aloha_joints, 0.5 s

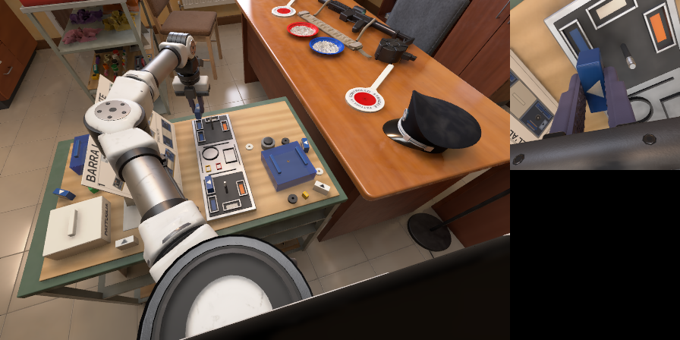R joints -29 93 99 55 82 85 -11, 909 19 132, -1 0 -100, -26 -97 0, 19. Torso joints 609. Base. Camera 239 -18 669, 54 -15 -83, -26 -97 0
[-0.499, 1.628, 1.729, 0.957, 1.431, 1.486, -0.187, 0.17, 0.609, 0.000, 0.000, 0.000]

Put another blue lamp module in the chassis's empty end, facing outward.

[-0.444, 1.545, 1.765, 0.805, 1.457, 1.411, -0.359, 0.00, 0.609, 0.000, 0.000, 0.000]
